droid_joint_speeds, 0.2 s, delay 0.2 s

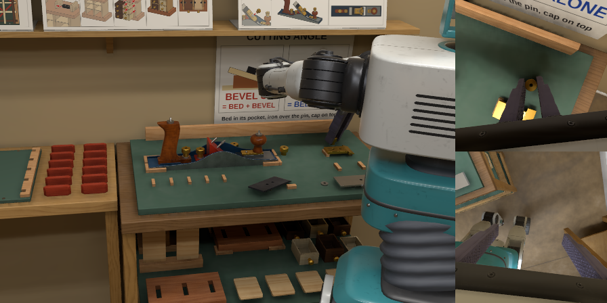R joints 122 55 -80 130 -51 104 -98, 269 -200 302, 0 0 -100, 0 -100 0, 128. L joints 70 31 -75 84 53 -99 106, 564 238 40, 18 29 -94, 84 -54 0, 23. Torso joints 361. Base. Camera -977 162 682, 88 23 -42, 27 -96 4

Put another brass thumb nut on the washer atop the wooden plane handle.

[0.00, 0.00, 0.00, 0.00, 0.00, 0.00, 0.00, 0.00, 0.09, 0.01, 0.07, 0.05, 0.06, -0.13, -0.02, 1.00, 0.000, 0.000, 0.000, 0.00]
